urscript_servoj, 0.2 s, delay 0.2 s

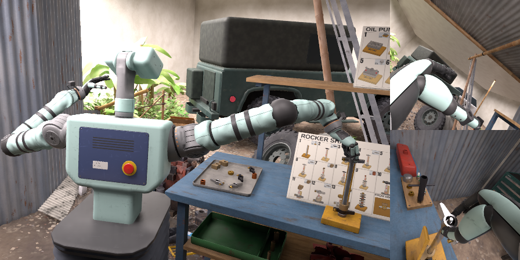R joints 62 123 -75 75 -140 111 -82, 204 -797 257, 12 -35 -93, -92 -39 3, 11, tips 13 23 104, 13 55 105, 6 37 52. L joints 24 65 12 119 108 -19 62, 482 253 430, 22 -97 15, -89 -26 -37, 81, tips 13 10 103, 18 -89 104, 3 -89 105. Torso joints 240. Base. Camera -983 -384 633, 96 13 -26, 15 -99 5
servoj([1.0771, 2.1459, -1.3067, 1.3047, -2.4406, 1.9418, -1.4357]) # right
rq_move(220) # right
set_thumb([0.013, 0.023, 0.104]) # right
set_index([0.013, 0.055, 0.105]) # right
set_middle([0.006, 0.037, 0.052]) # right
servoj([0.4161, 1.1340, 0.2048, 2.0822, 1.8898, -0.3322, 1.0894]) # left
rq_move(0) # left
set_thumb([0.013, 0.010, 0.103]) # left
set_index([0.018, -0.089, 0.104]) # left
set_middle([0.003, -0.089, 0.105]) # left
set_torso([0.240])
set_base([0.000, 0.000, 0.0000])

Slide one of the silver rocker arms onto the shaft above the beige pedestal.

servoj([1.1465, 2.0915, -1.5624, 1.3676, -2.3247, 1.7249, -1.1791]) # right
rq_move(255) # right
set_thumb([0.015, 0.035, 0.100]) # right
set_index([0.015, 0.042, 0.101]) # right
servoj([0.4164, 1.1300, 0.2036, 2.0804, 1.8915, -0.3347, 1.0855]) # left
set_base([0.000, 0.000, 0.0004])
